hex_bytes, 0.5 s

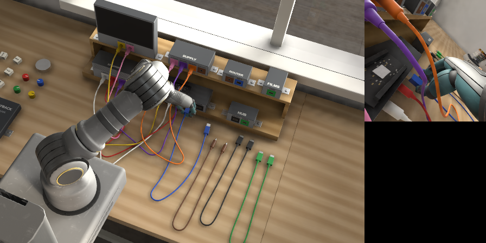R 64 1331 933, 13 99 7, 92 -10 -37, 8, tips 13 29 104, 20 51 105, 6 47 105. Base. Camera 2160, 3 83 56, 100 -4 0

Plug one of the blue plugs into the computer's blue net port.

8118027FB7FD7FC809FFF80B84A7DE7F57DB7F37FC7D57EE800800800
